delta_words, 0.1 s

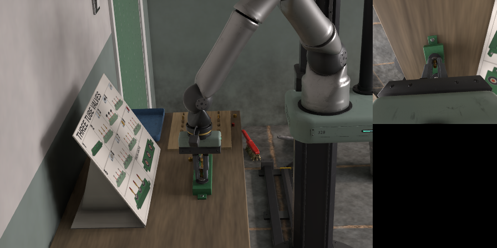R -7 845 1486, 0 100 0, -100 0 8, 11. Base. Camera 893, -2 42 91, 100 6 0

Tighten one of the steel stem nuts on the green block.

R down 1 cw 28 close 11 B500500500
